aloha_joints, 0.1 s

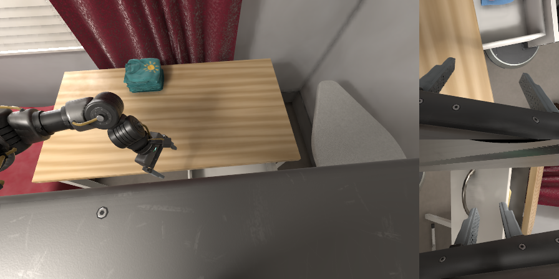R joints -38 22 -76 74 68 19 -73, 19 -150 819, 83 28 -49, 41 28 87, 34. L joints 54 36 -86 118 -69 -20 48, 324 132 962, -15 -34 -93, -91 40 0, 105. Torso joints 944. Base. Camera 109 -6 1616, 40 -4 -91, -9 -100 0
[0.940, 0.635, -1.499, 2.066, -1.199, -0.349, 0.831, 0.96, -0.659, 0.383, -1.330, 1.293, 1.180, 0.337, -1.267, 0.31, 0.944, 0.000, 0.000, 0.000]

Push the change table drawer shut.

[0.939, 0.636, -1.499, 2.066, -1.199, -0.349, 0.830, 0.96, -0.645, 0.307, -1.268, 1.103, 1.173, 0.454, -1.124, 0.31, 0.943, 0.000, 0.000, 0.000]
